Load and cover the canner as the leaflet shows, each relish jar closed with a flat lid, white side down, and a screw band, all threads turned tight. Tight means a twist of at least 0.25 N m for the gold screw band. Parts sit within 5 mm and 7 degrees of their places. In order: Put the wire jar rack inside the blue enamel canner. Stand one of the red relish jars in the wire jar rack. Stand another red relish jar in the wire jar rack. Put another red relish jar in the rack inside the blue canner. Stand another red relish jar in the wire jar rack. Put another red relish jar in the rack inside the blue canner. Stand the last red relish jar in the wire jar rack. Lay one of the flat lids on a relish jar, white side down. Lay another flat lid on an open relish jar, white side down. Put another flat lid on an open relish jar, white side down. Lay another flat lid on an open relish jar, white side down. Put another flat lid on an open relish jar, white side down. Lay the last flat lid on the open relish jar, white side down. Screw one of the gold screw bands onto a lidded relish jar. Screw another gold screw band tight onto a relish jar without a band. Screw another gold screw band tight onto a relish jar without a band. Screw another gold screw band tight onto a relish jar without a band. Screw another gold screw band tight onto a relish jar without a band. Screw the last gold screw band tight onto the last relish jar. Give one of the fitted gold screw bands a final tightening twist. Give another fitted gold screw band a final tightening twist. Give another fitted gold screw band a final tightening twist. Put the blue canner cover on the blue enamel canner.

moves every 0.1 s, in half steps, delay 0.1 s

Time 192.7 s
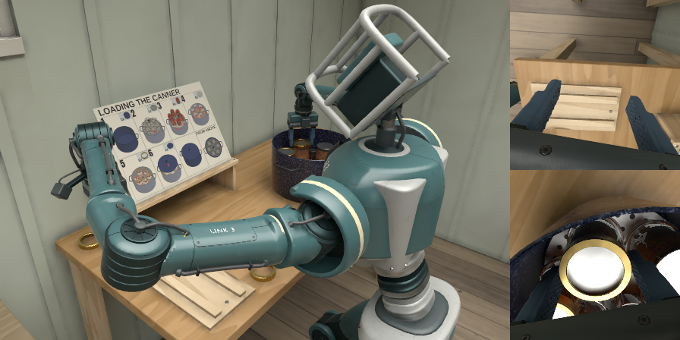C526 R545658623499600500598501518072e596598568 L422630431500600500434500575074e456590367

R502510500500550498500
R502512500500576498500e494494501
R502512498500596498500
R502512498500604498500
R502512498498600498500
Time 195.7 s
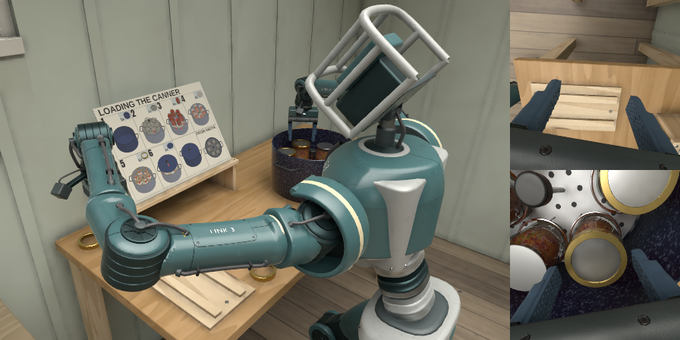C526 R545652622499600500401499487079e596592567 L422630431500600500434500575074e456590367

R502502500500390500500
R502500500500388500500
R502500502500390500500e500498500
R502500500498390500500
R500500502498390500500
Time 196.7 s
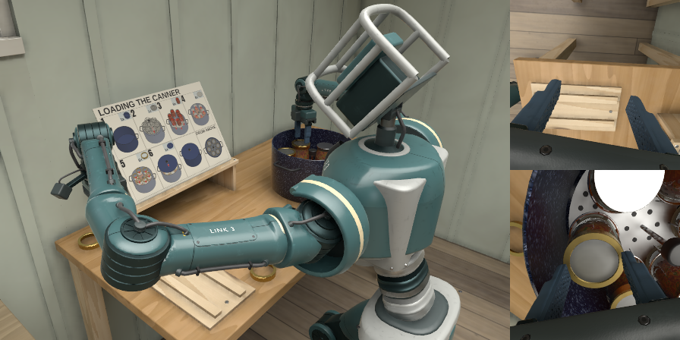C526 R546652623500600500561500421058e596595568 L422630431500600500434500575074e456590367

R498500502500390500500e496496500
R498500500500392500500
R498500500500400500500
R500502500500436500500
hold
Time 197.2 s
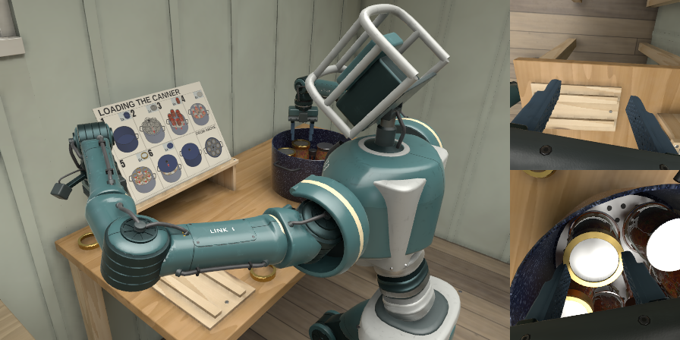C526 R545652623500600500600500501058e596595568 L422630431500600500434500575074e456590367

hold
R500500500500500500500
hold
R500502500
R500512500
R498524502500502500500
R500530502500516500500
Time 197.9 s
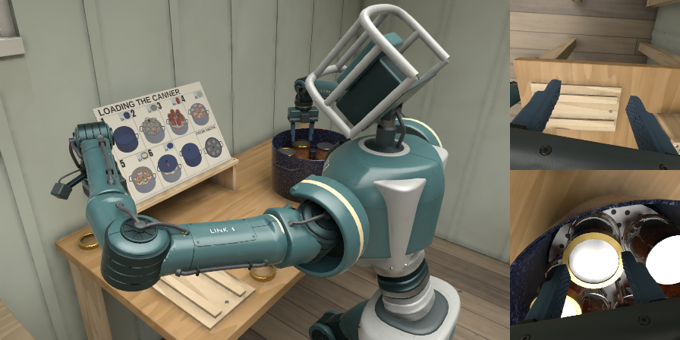C526 R545653623500600500599500511058e596595568 L422630431500600500434500575074e456590367

R502530500500534500500
R504538498498558498500
R506546499498582498500
R506548499498596498500
R506550499498604498500
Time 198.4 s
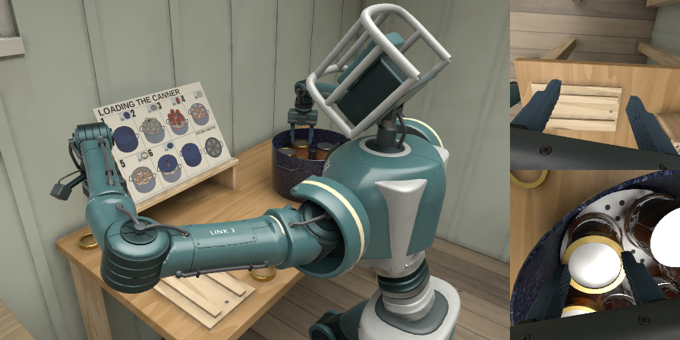C526 R545655623499600501595501469058e596596568 L422630431500600501434499575074e456589367

R506550499498608500500e504508502
R506550499498608500500e506506501
R506550499498608498500e506512501
R506550499500606498500e508508501
R504550498500606498500
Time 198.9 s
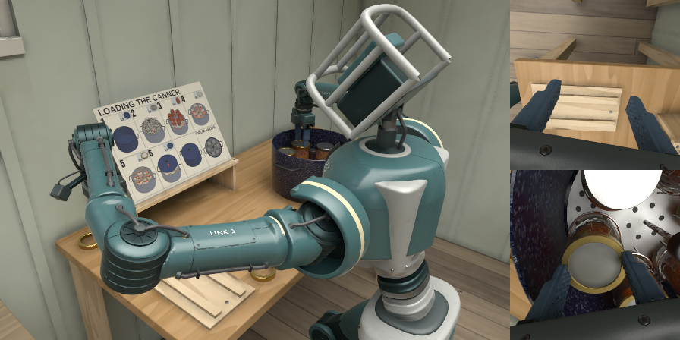C526 R545655623499600500525501403058e596596568 L422630431500600501434499575074e456590367

R504550500498606498500
R506550501498606498500
R506548501500604496500
R506548501498606496500
R506548501498606496500
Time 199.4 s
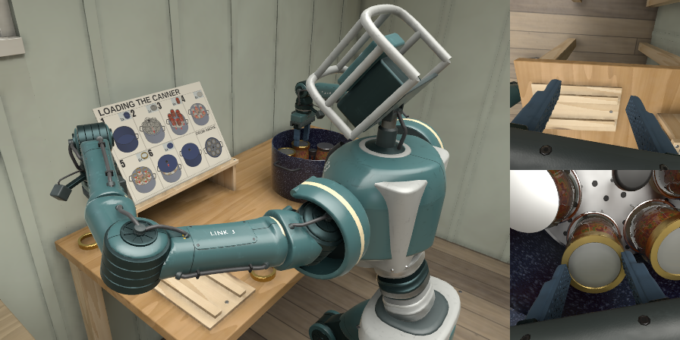C526 R545656622499600501425500434058e596594568 L422630431500600501434499575074e456590367

R506548501498604496500
R506548501498604498500e496504502
R506548501498606498500
R506546501496606498500
R506546501496604500500
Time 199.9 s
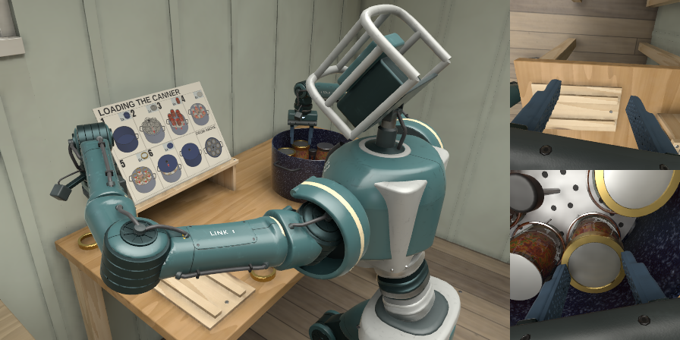C526 R544656622499600502402499518058e595593567 L422630431500600501434499575074e456590367

R506546501498606500500
R506546501498606498500
R506546503498604498500
R506546501498606500500
R506546501500606500500
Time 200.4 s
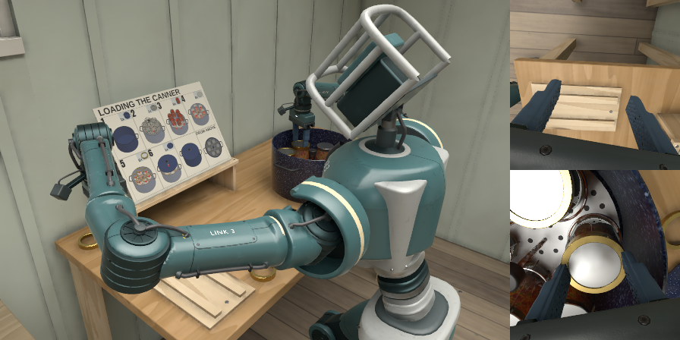C526 R544656623500600501471499596058e593593567 L422630431500600501434499575074e456590367

R508544505500606498500
R507544507500600498500
R506544505500564498500
hold
hold
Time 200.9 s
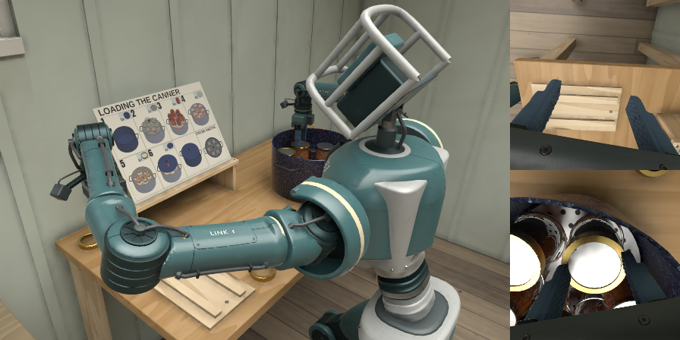C526 R544656623499600501545500589058e593592567 L422630431500600501434499575074e456590367

R499506506498500500500
hold
hold
R500508498
hold
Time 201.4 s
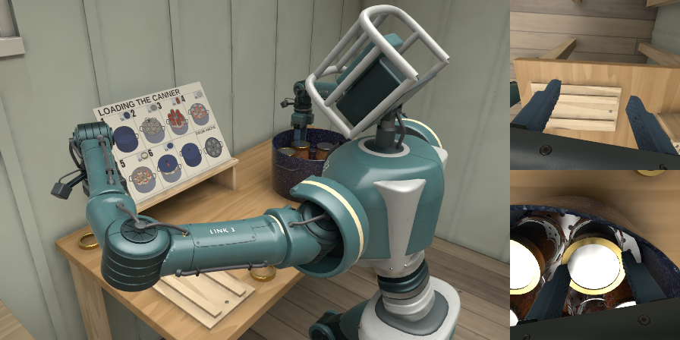C526 R544656623499600500545501589058e593592567 L422630431500600500434500575074e456590367

R500506500500500500500
R500492500
R500470500
R499444494500496500500
R493428485500492500532
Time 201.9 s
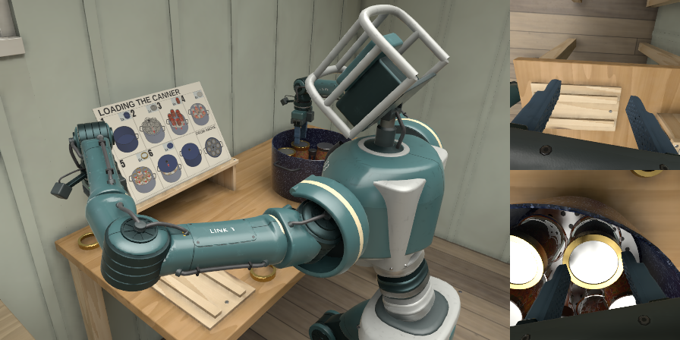C526 R544649623499600500544500590058e594589567 L422630432500600500434500575074e456590367

R484440462500478500500
R471464435500462500500
R461484409500448500500
R455496393500436500500
R450500382498430500500e511484495
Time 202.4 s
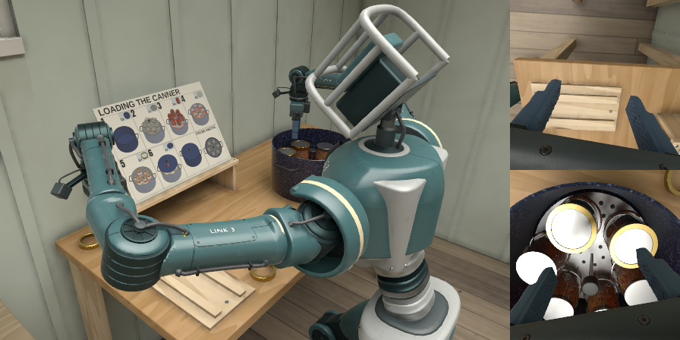C526 R536640606499600501512499599090e599584565 L422630431500600500434500575074e456590367

R448500380498430500500
R448502380498430500500
R448504380498430500500
R448512380498430500500
R452524384498432500500e454492495
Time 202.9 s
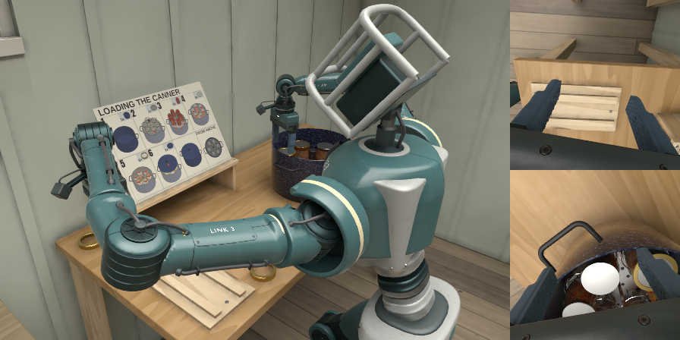C526 R521641570500600500442500581090e596580564 L422630431500600500434500575074e456590367

R453540387500434500500e444496494
R453552389500436500500e436504493
R455558395498438500500e427510490
R457560395498438500500
R457560395500440500500
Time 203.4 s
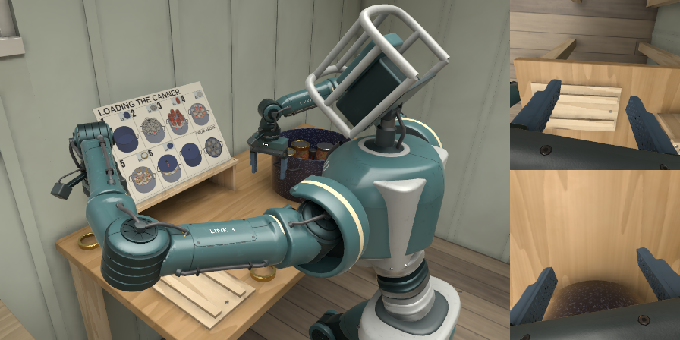C526 R508655540500600500405500532090e577581562 L422630432500600500434500575074e456590367

R456562397500440502500
R456562397498438502500
R456560397498438500500
R458558401500442500500
R460556405500444502500
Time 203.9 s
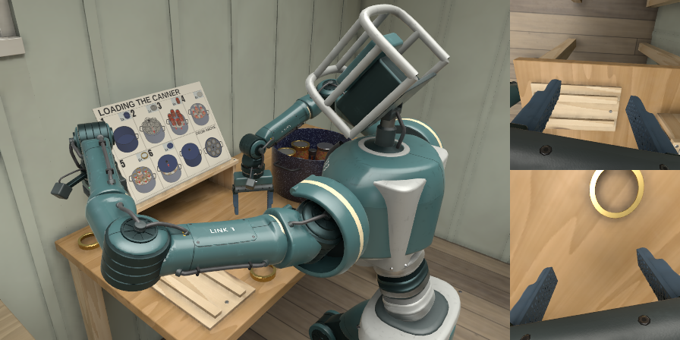C526 R495672511501600500403501474090e552590552 L422630431500600500434500575074e456590367

R466544424500454502500
R478532445500468500500
R489518471500484502500
hold
hold
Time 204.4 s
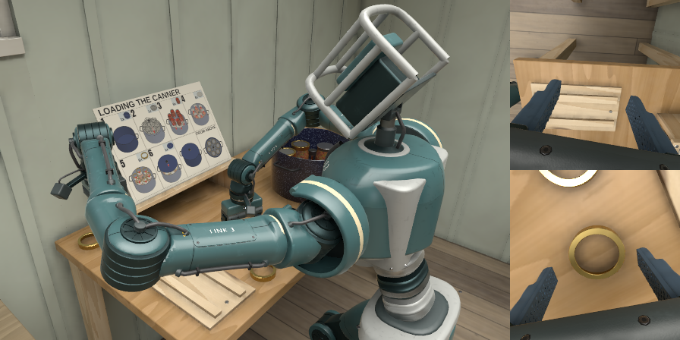C526 R490679498500600500414500449090e542596545 L422630431500600500434500575074e456590367

R498500502500500500500
hold
R500504500
R498514502e496500496
R496528502
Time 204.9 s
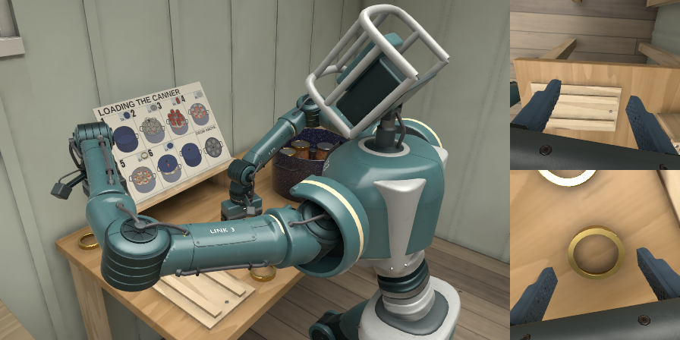C526 R490680498500600500414500449090e542596545 L422630431500600500434500575074e456590367

R496538500
R500542500
R500534500
R500522500
hold
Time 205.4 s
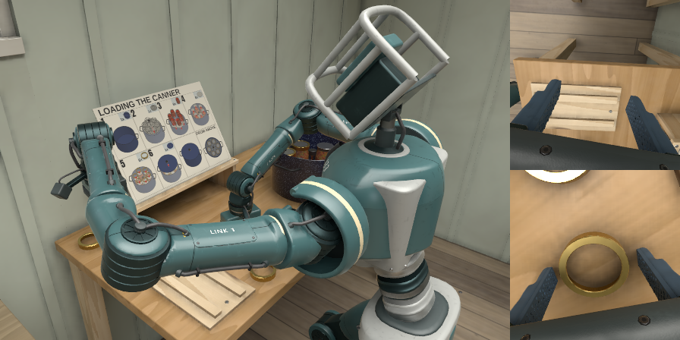C526 R489689498500600500414500449090e540601543 L422630432500600500434500575074e456590367

R500502500
R500500500500500500472
hold
hold
hold
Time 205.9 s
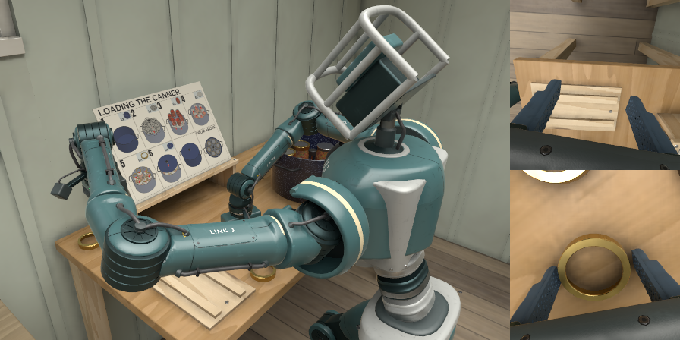C526 R489690498500600500414500449073e539601543 L422630431500600500434500575074e456590367

hold
hold
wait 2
R502480504500498500500
R507458513500492500500
R521440532500478500500
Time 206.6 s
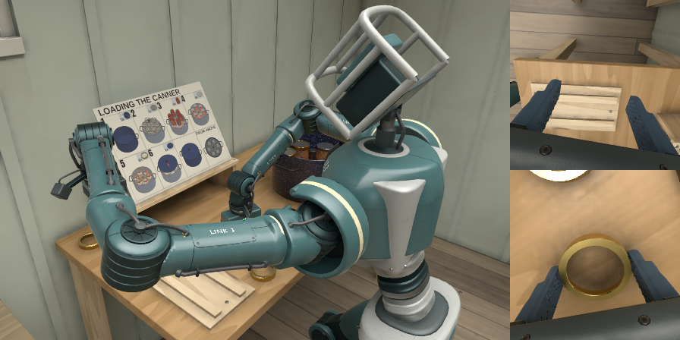C526 R489687499500600500414500448073e540600543 L421630431500600500434500575074e456590367

R535430554500464498500
R547426571498454498500
R554426580500448498500
R556428582500446500500
R556430584500444498500
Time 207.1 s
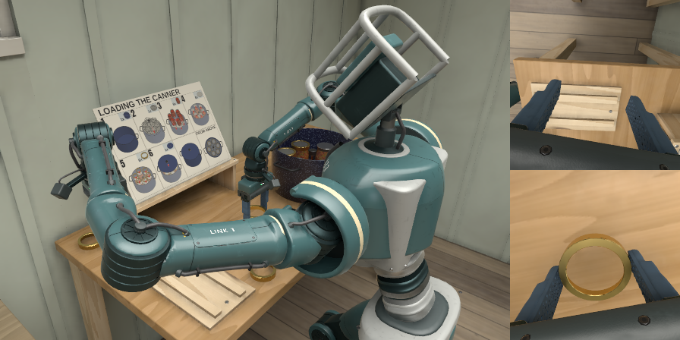C526 R503666519499600500445500416073e563588558 L422630431500600500434500575074e456590367

R555430586500442498500
R553428586500444498500e596478526
R555428586500444498500e593480518
R555432586500442498500
R557440590500440500500
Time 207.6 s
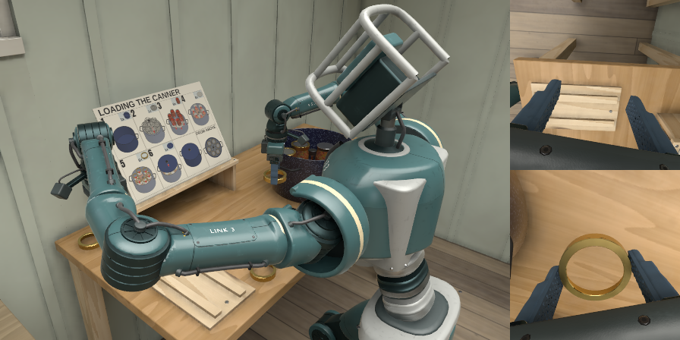C526 R518646542500600500497500400073e590583565 L422630431500600500434500575074e456590367

R561450595500438500500
R562470599500436498500
R564486603500432498500
R565496605500432498500e565522497
R567500606502432498500e557518494
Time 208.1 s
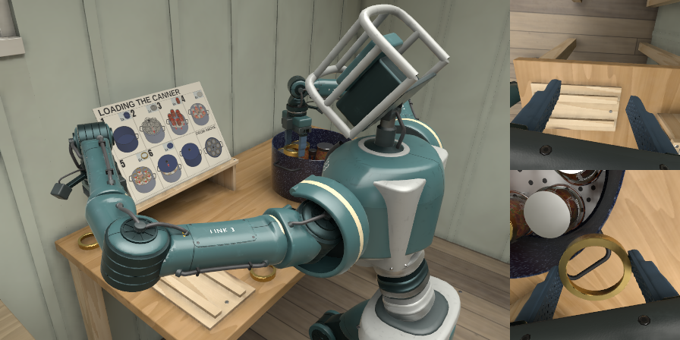C526 R536638569500600499556500417073e611589565 L422630432500600500434500575074e456590367

R567500606502430500500e549520493
R566502603500430500500e537518494
R565502605500430498500
R565500605502430500500
R566502603502430500500
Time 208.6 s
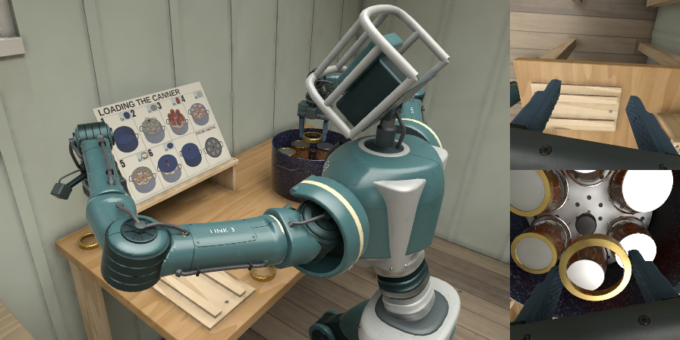C526 R555638598499600500595501470073e621594564 L422630431500600500434500575074e456590367

R562504599502432498500
R553512586502442498500
R539522566502456500500
R522534540502474500500
R510538519502486498500
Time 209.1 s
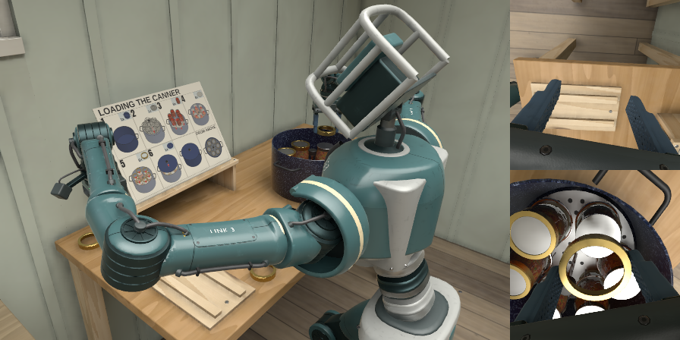C526 R568643618499600500599501516073e620596564 L422630432500600500434500575074e456590367

R503526506
hold
R498500500
hold
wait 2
R500514504
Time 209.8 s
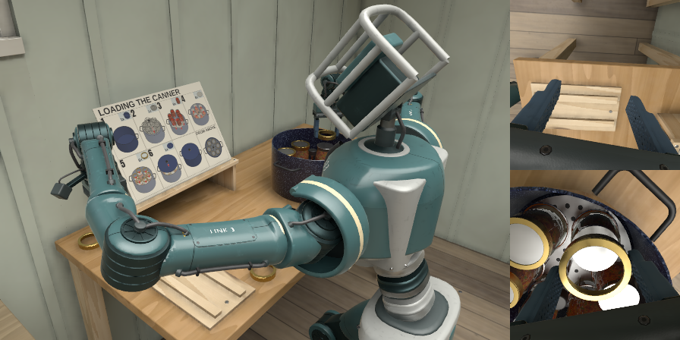C526 R568646619500600501598500518073e620597564 L422630431500600500434500575074e456590367

R499530506
R500538504e498504502
R500536500e502504500
R500528500e500502500
R500522500
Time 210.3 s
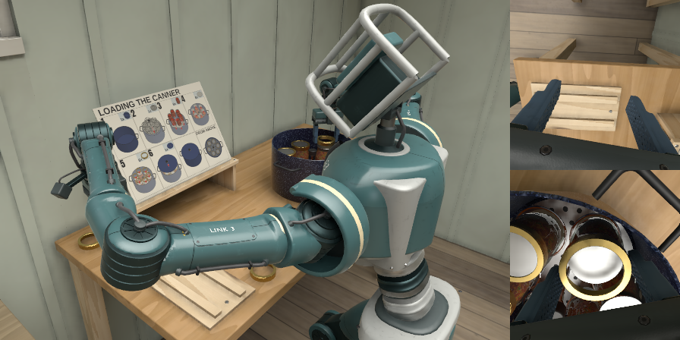C526 R568654620500600501598500518073e620598565 L422630431500600500434500575074e456590367

R500516500
R500516500
R500514500
R500514500498500502500
hold
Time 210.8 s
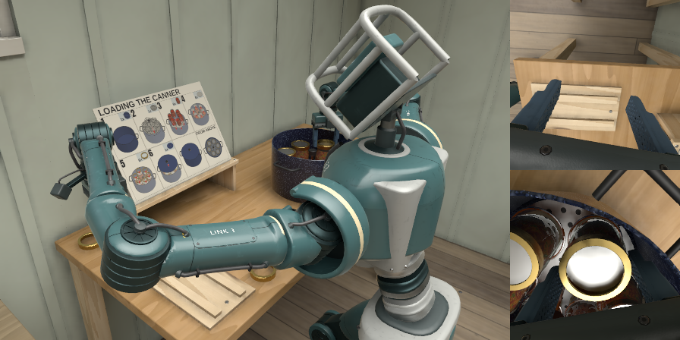C526 R568657620501600501598499518073e619598565 L422630431500600500434500575074e456590367

hold
R500506500
R502502500
hold
R502502500500500500510
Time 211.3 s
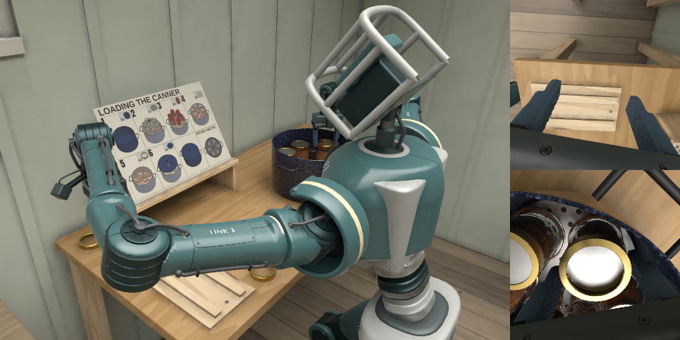C526 R568657620500600500598500518073e619599565 L422630431500600500434500575074e456590367

R502502500500500500506
hold
hold
R500498500
R500486500
R500472500500498500500
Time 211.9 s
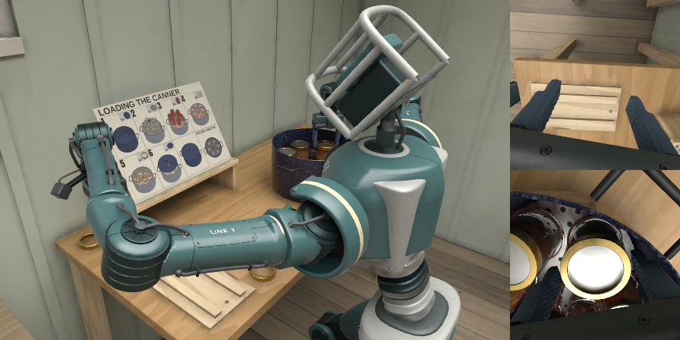C526 R569656620500600500598500518079e620598565 L422630431500600500434500575074e456590367

R500474500500482500500
R500484500500466500500
R498492500500470500500
R498498500500482500479
R498500502500490500500
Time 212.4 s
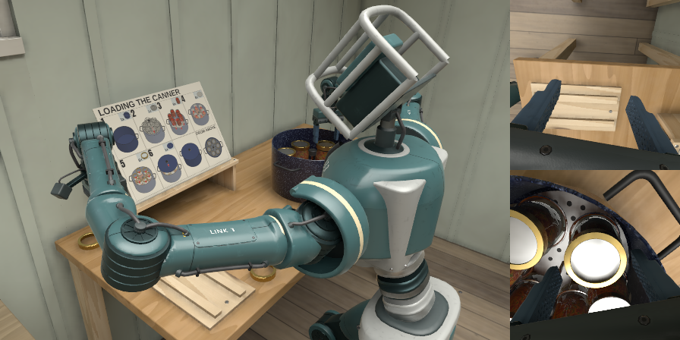C526 R569651620500600500593500537079e620598564 L422630432500600500434500575074e456590367

R498500502500492500500
hold
hold
hold
hold
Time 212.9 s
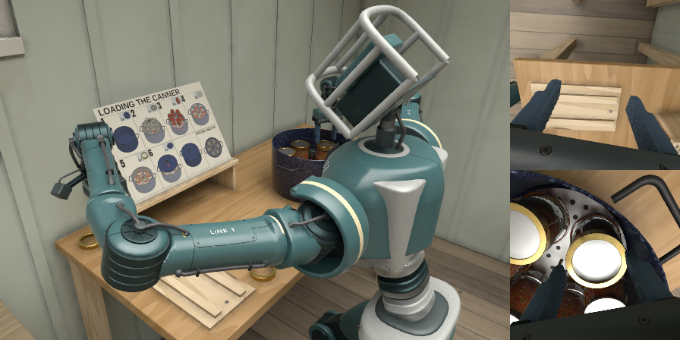C526 R568651620500600500591500541062e619598565 L422630431500600500434500575074e456590367

hold
hold
R502514500
R502524498500502500500
R504524498500514500500
R502518500500534500500
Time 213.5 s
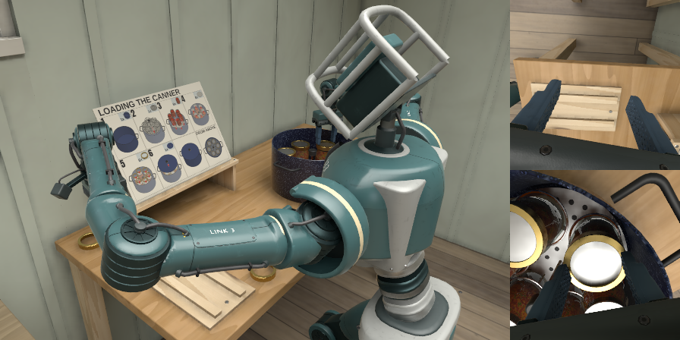C526 R568654620499600500592500540058e620599564 L422630431500600500434500575074e456590367

R504522498498560500500
R504524498498582500500
R504526498498598500500
R504526496498604500500e502498500
R504526496496606500500
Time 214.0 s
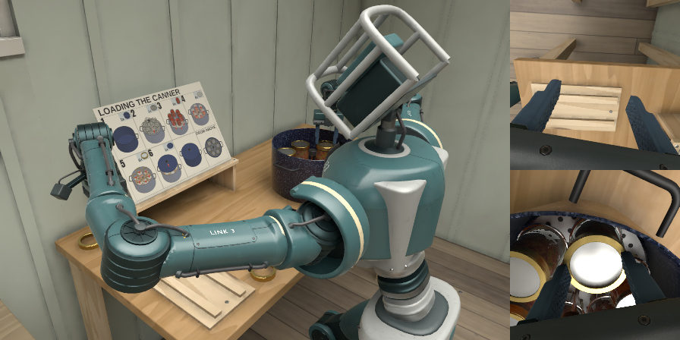C526 R569654620499600501598501480058e620599564 L422630431500600500434500575074e456590367

R504526496496610500500
R504526496498608500500
R504526496498606500500
R502526496498604500500
R502526496498604500500
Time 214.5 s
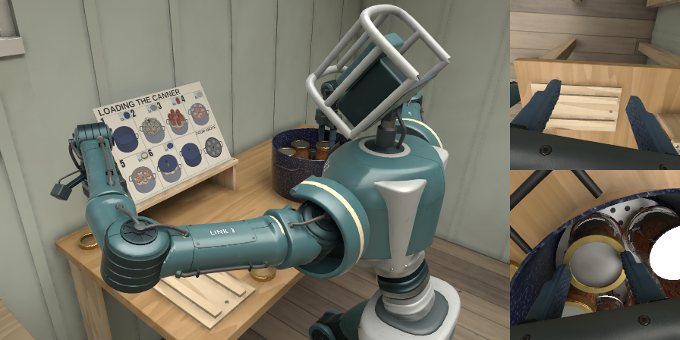C526 R569655620500600501527501404058e620598564 L422630431500600500434500575074e456590367

R502526496498604500500e504500498
R502524496498604500500
R500524498498604500500
R500524498498604500500
R500524498498604500500
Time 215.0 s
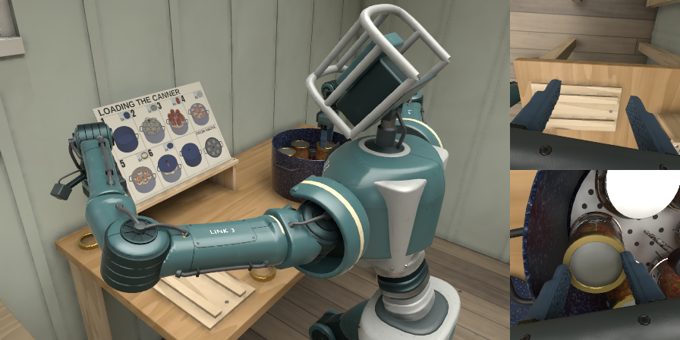C526 R569655619499600500443500418058e621598564 L422630431500600500434500575074e456590367

R498524498498604500500
R498524498498604500500e500500500
R498522500498604500500e500496498
R498522500498602500500
R498522502498604500500
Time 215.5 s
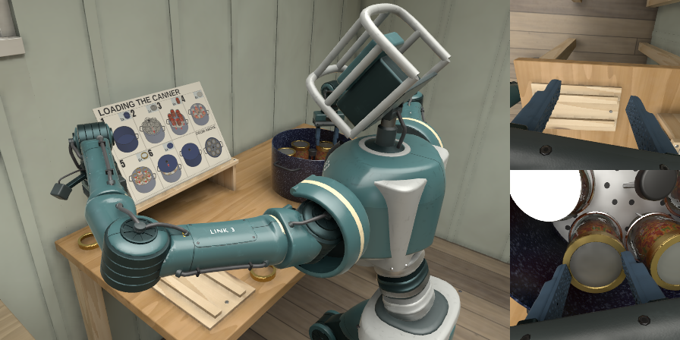C526 R569655619499600501400499502058e621597564 L422630431500600500434500575074e456590367

R500522502500604502500
R500522502500604500500
R500522504498604500500
R500522504500604502500e500498500
R502520504500604500500
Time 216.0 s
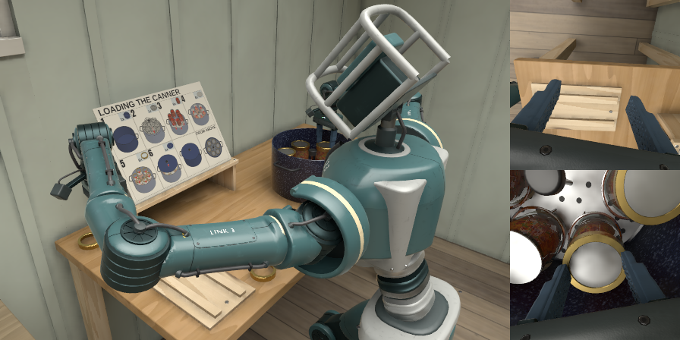C526 R568655619499600500455500589058e620597564 L422630431500600500434500575074e456590367

R502520504500604500500
R502520504500604500500
R504520504500596500500
R504520502500560500500
hold
